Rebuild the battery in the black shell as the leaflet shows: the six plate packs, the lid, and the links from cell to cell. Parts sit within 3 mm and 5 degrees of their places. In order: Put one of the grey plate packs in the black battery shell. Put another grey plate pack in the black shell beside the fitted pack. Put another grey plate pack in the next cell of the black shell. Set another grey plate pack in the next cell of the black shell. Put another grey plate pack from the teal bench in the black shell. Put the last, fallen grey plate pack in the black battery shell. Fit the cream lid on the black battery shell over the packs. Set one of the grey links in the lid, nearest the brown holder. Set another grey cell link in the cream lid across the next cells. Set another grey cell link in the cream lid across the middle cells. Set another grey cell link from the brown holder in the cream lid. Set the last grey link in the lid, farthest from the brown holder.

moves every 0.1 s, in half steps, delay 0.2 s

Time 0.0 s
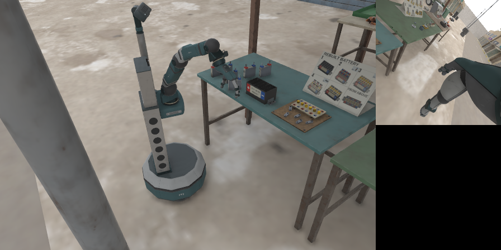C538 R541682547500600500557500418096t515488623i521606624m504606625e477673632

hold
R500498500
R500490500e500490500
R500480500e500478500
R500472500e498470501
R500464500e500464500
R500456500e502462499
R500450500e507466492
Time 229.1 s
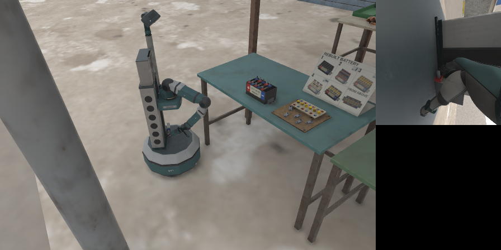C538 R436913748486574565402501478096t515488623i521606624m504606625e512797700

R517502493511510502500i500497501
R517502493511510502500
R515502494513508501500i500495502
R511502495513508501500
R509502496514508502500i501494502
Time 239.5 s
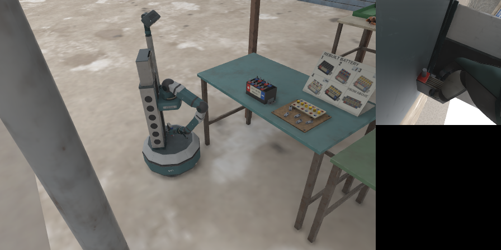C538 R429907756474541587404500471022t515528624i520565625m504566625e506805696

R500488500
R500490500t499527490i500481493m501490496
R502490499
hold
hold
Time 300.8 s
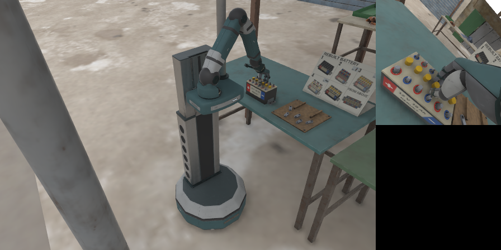C538 R615742666499600504581499558020t516529624i520566625m504563624e560614618

R497468502t499489501m500514501
R497458502t499490500
R498462501t500499500m500496501
R500472500t500503500m500492500
R500486500m500492500
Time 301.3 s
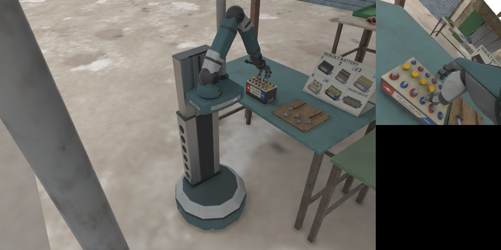C538 R614733667499600504581499558050t515515624i521576625m504583625e555609614

hold
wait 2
Rt500499500i499501500m500499500
Rt500493501i498509502m500491497
Rt500482501i497519501m500475479
Rt500476500i495522500m501470459
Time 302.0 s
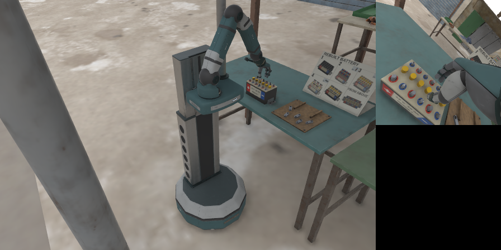C538 R614732667499600503581499558042t515518624i521576625m504575625e554608613

Rt501479498i496519497m502480460
Rt500487497i497512497m501494477
Rm500498491
Rt500497499m500500495
Rm500501496
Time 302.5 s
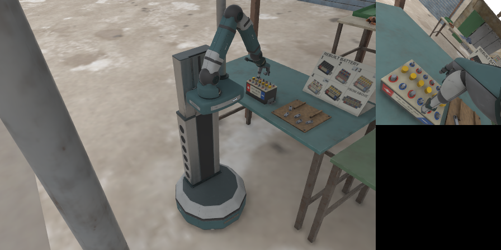C538 R614732667499600503581499558069t515490623i515605624m506543579e554608613

hold
hold
R511500487502504499500t500508501i500495501
R523500471502508499500t500515502i500488502
R543500447502514496500t500509501i500487501
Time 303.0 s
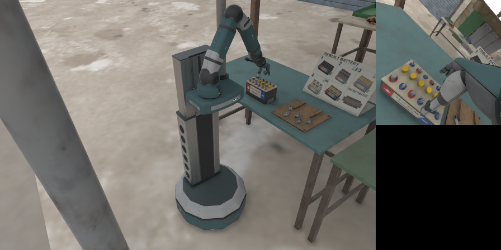C538 R615732666499600504582499558071t515488623i515605624m506544575e554608613

R559500425502520493500t500506500
R571500411502524493500t500502500i500503499
R578500403503526490500t500515500i500496500m500500498
R578500401503524490500t500504501i500499500m500500499
R580500399501524492500t501511500i501488500m500500498
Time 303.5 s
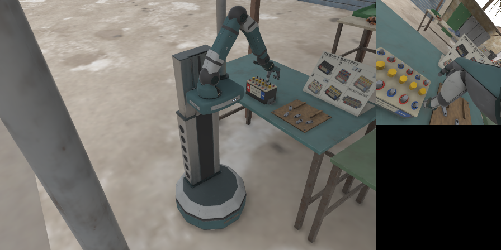C538 R629732649504600506590494543051t515502624i515593626m506544575e558608607

R580500399500524490500t500495500i500502499m500500501
R580502399500522490500t500502500i500499500m501500500
R577510399500522490500t499493499i499506499m500500501
R576520400500520490500i500503499
R575534403499518491500
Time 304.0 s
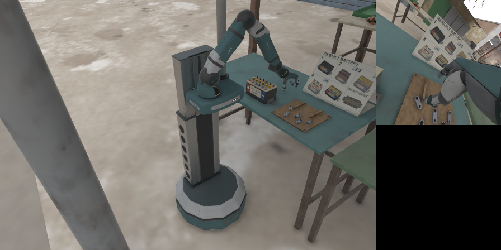C538 R653733621514599506597485520042t515508625i515587626m506544574e569613597

R575544406499518491500t500498500
R572552408499516491500
R568558413499516491500
R561560421499514491500
R550556433499510491500
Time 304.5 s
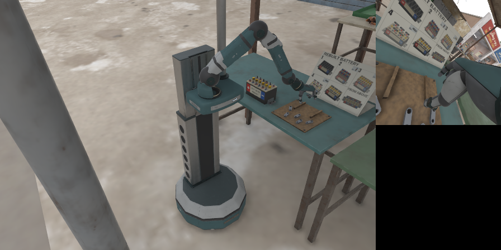C538 R671744599521598502598479505048t515503624i515590625m506544574e581623590

R533546456498506494500
R515536477
R506522491
R502510496
R499504498
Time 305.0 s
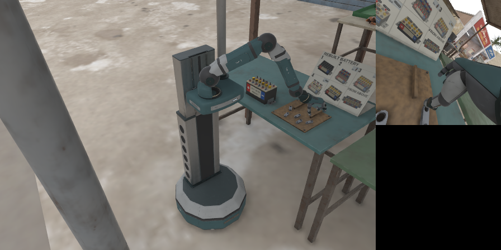C538 R681757586525597500597475499048t515503624i515590625m506544574e592639584

hold
hold
hold
R502510499
R503520498
R503526498502502499500
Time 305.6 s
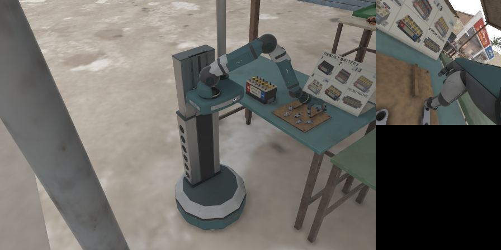C538 R681757586526597499597474499048t515503624i515590625m506544574e593639584

R502530496
R503522490
R507510482500502500500
R511502477500504500500
R512500472500504500500
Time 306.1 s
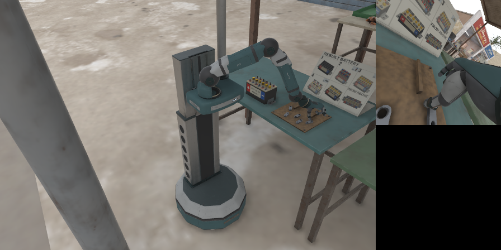C538 R682764585526597500597474497048t515503624i515590625m506544574e596645583

R510500470500504500500
R506500468500506500500
R501500467500506500500
R498500467500506500500
R491500467
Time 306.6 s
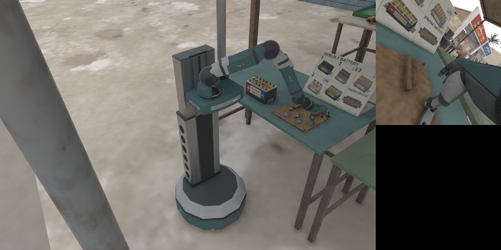C538 R685764578526597499596474493048t515503624i515590625m506544574e596646580

R486500468499504498500
R483498473500504500500
R480500475500504500500
R479500478500504500500
R482500486
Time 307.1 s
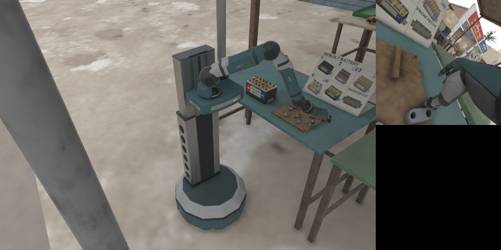C538 R681764569526597497596474488048t515503624i515590625m506544574e595645575

R490498493500502500500
hold
hold
hold
R500488500t501504496i500492490
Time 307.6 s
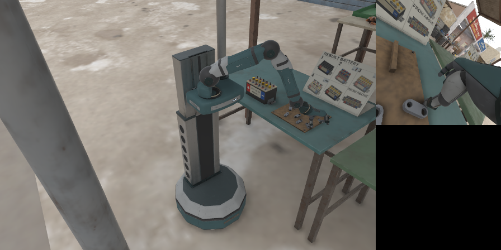C538 R678764566526597496596474487048t515503624i515590625m506544574e594644574

R496474501500500503500t501510488i500488482
R480460507498496511500t501511483i501490484
R468454514496492518500t500509486i501492492
R459472518497490522500t500510493i501492499
R457498519496490525500t500509498i500495500
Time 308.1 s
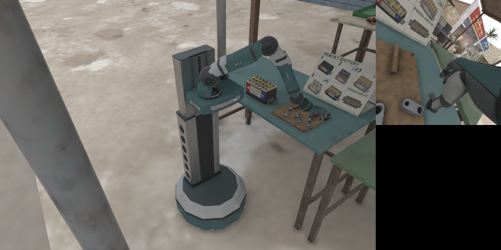C538 R675758567521598496597479489030t517515611i516577608m506544574e592639575

R460528517496490525500t500504499i500496500
R466544515498492521500t500501500
R480542510499496513500i500499500
R492530503
R498518501t500501499i500498499
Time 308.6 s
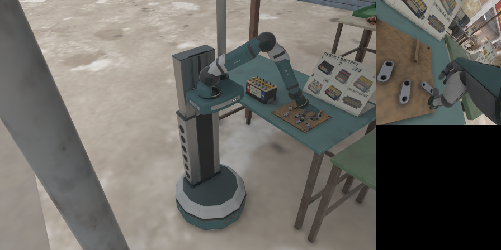C538 R664763572500600494600499497018t517523607i517569608m506544574e590635577

R500508500t500502500i500499500
Ri500501500
Ri500501500
hold
hold
R500508500498498501500
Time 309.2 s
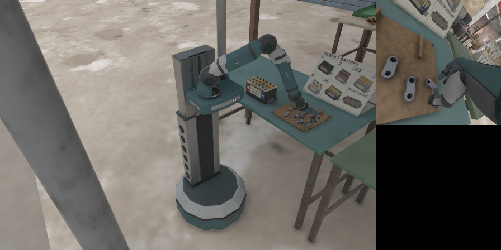C538 R664766572500600494600500497016t517525607i517569607m506544574e591637577

R500516500
R502520499
R502522499499498498500
R500520500
R500516500
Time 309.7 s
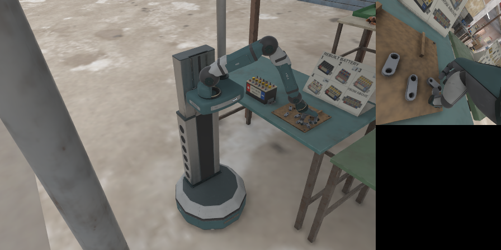C538 R664769571500600493600500498016t517525607i517569607m506544574e592639577

hold
hold
hold
Rt501505500i500496501
hold
Ri501495501
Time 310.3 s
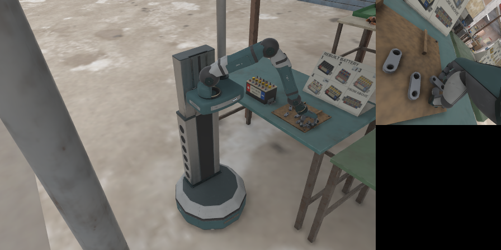C538 R664772571500600492600500499016t517525607i517569607m506544574e594642576

Ri501495500
Ri500495500
Rt500497500i500495500
Rt500498500i500499500
Rt500501499i500498499m500500499
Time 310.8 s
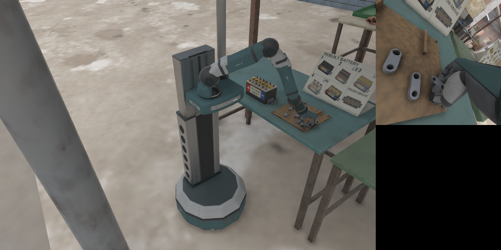C538 R664772571500600492600500499008t517530607i518562608m506544574e594642576

Rt500504498i500498498m500500497
hold
R500500500503504500500t500503499i500497499m500500497
R500500500507512500500m500500497
R499500498513518498500m500500497
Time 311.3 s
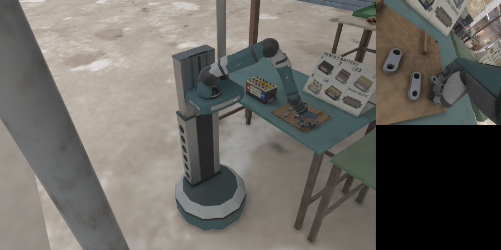C538 R664772572500600493600500499006t517531606i518561607m506544571e594642576

R499500498516524498500m500500497
R498490501514520499500
R498470504m500500497
R491450519500498500500
R483436542500492500500
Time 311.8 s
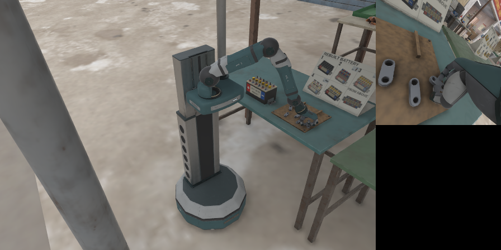C538 R664770572501600505598500482006t518532606i518561608m506544567e593641576

R476426562500488500500
R471422576498484501500
R467424584498482501500
R466430589498480501500
R464440596498478501500
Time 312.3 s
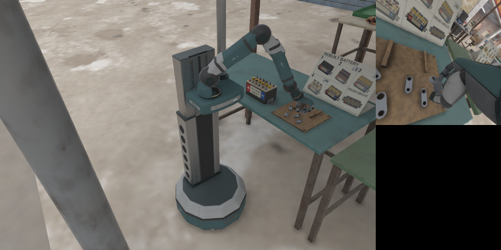C538 R658752587501600504600500493006t518532606i518561608m506544565e584626582

R461452606500476500500
R459466609500476500500
R458482612500474503500
R456492616498472501500
R456496616500472500500
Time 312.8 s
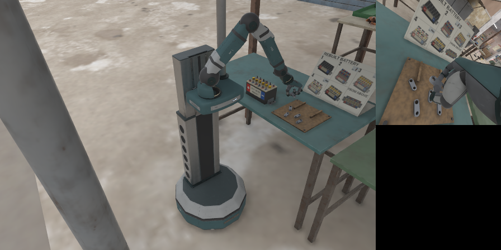C538 R648738613500600503599499514006t518532606i518561608m506544565e571614593

R455498617500472500500i501495498m500501500
R453498616500472500500
R455496615500474500500
R457496608500476500500
R464500590500480500500
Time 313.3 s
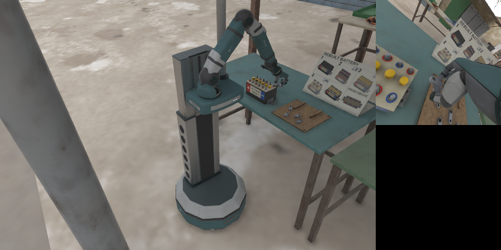C538 R636737642500600501592500540006t518532606i518561608m506544565e566613605

R474506566500486500500
R483512542500492500500
R490516520500496500500
R495516506
R497510502
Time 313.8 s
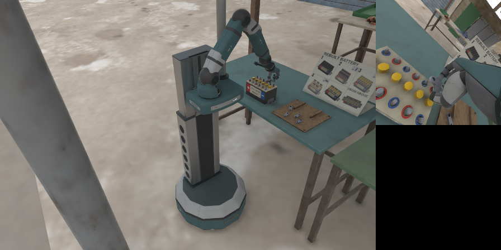C538 R629739660499600501585500552006t518532606i518561608m506545565e564615614

R500504503
hold
R500500500
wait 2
R499504498
R500510497
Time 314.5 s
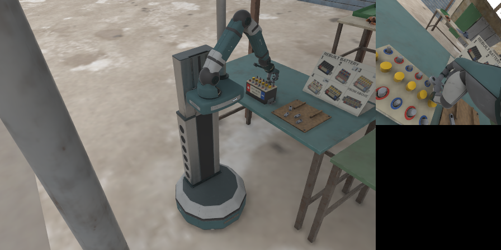C538 R629741660499600501585500553006t518532606i518561608m506545565e565616615

R500512497
R500512500
R500512500
R500510500
R500510500
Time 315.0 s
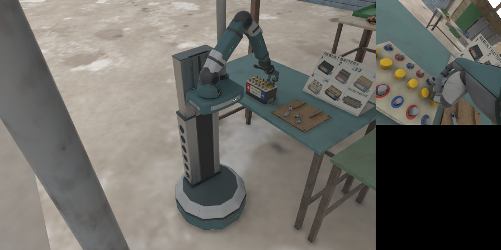C538 R629744660499600501585500552006t518532606i518561608m506545565e566617616

R497508500
hold
R499502498
hold
hold
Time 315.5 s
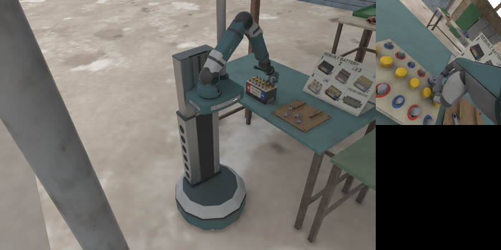C538 R629746660499600501585500552006t518532606i518561608m506545565e567618616

Rt499500500i500497499
Rt499500500i500499500
Rt500499500i500501500
Rt500497500i500503499
Rt499495500i499505499
Rt498493501i499507500m500499504
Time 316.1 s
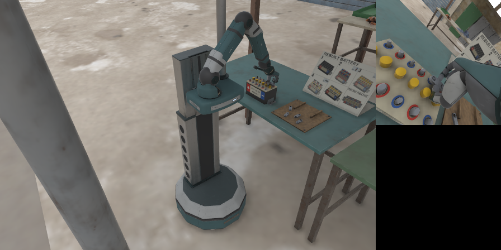C538 R629746660499600501585500552007t519531606i518562608m506545565e568618616

R498500501t497492502i499505500m500500506
Rt497494500m500500506
Rt497496500m500500505
R498500501
Rt497499500m500500502
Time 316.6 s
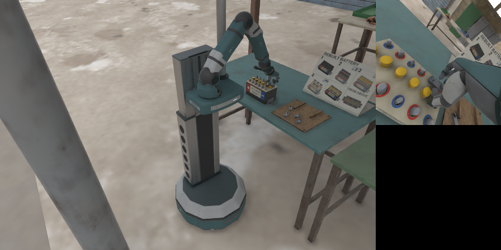C538 R629746660499600501585500552019t518522606i517569607m506544572e568618616

hold
Rt497500499m500500501
R498498501t496494500i499508500
R499486498t495484510i498517513
R501472494t494475517i499519518
R510468473500506497500t493478515
R524470448504512495500t493486507
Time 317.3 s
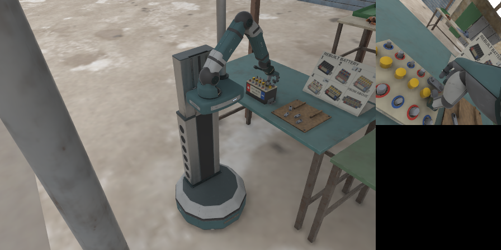C538 R630743660500600501585500552034t518514613i515583617m506544574e566617615

R539474424504518492500t496499501i500500501
R546476407503522490500t502506500
R551480396503524490500t504507500
R553486392503524488500
R553496389502524489500
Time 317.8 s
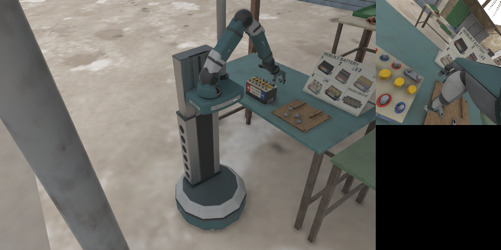C538 R637737644505600503591494541054t512498624i515591625m506544574e565613607

R553504389502524489500
R553520392502524489500
R552536395502522489500
R548552400499520488500
R546560404499518488500
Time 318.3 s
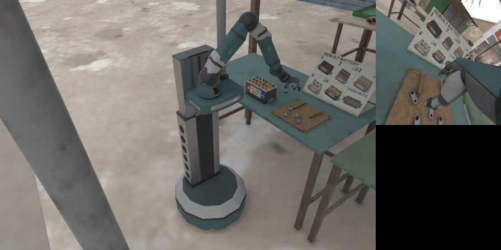C538 R653738613517598504597483517049t515503624i515591625m506544574e574617594

R539560414500516490500
R531556428500514493500
R520546453498508494500
R510536476499504496500
R503522490
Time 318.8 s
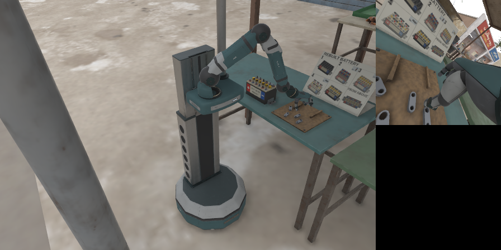C538 R664753592525597501597475502049t515503624i515591625m506544574e587630586

R500510497
R499504498
hold
hold
R502510499
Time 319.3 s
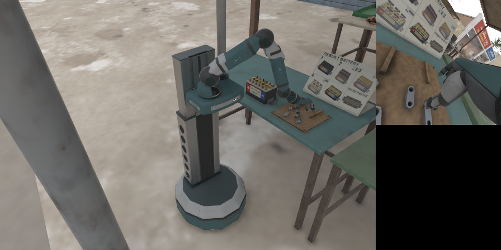C538 R665757590526597500597474501049t515503624i515591625m506544574e589633586

R502522499
R502530499
R500530497
R506520491500502500500
R513508483
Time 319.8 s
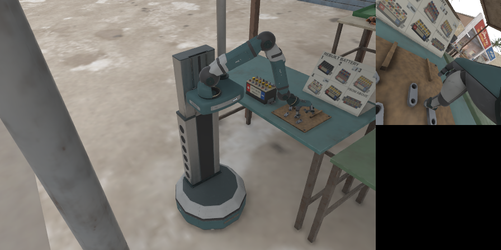C538 R665763590526597500597474501049t515503624i515591625m506544574e592638585

R516502478500504500500
R518502474500504500500
R516500471500506500500
R514498468500506500500
R508498467500506500500
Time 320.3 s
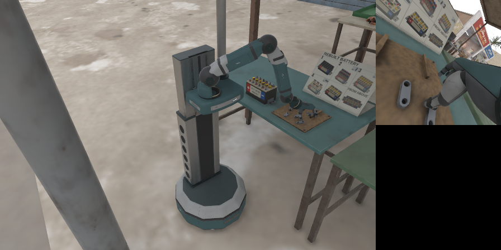C538 R669764585526597499597474498049t515503624i515591625m506544574e593640583

R502500466500506500500
R497500465500506500500
R492500466500506500500
R488498469499506498500
R484498472499506498500
